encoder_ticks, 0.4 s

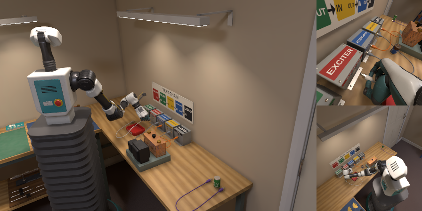R joints 19 19 66 -13 -98 148, 408 -506 52, 30 -21 -93, -85 -50 -16, 2, tips 18 34 106, 18 58 107, 7 45 63, -10 43 55, -23 42 50. Torso joints 458. Base. Camera -1406 -561 997, 91 -2 -41, -5 -100 -6
2264,2270,2795,1905,930,3737,2,18,34,106,18,58,107,7,45,63,-10,43,55,-23,42,50,458,0,0,2048

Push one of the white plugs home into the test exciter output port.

2272,2282,2766,1947,951,3756,0,19,41,103,19,51,103,7,45,63,-11,43,55,-22,41,50,458,0,0,2048
